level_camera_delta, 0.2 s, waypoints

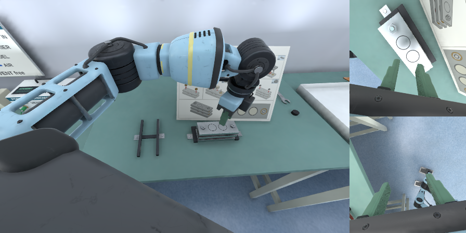R 434 303 -29, 1 100 1, 8 1 -100, 68. L 176 353 289, 1 100 0, 69 -1 72, 31. Base. Head 25 50. Camera 474, 0 76 65, 100 0 0

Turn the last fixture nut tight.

R500500500 L457480489500500501500 B500500500 E500500
